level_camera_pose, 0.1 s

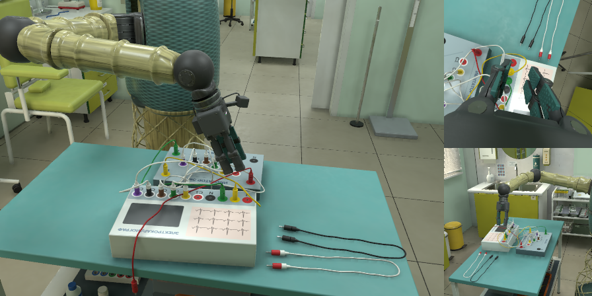R 34 467 795, 39 92 -3, -11 1 -99, 36. Camera 664, 1 48 88, 100 -2 0
R509617449539592497489501401036

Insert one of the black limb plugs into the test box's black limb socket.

R522618447531595496486500401036
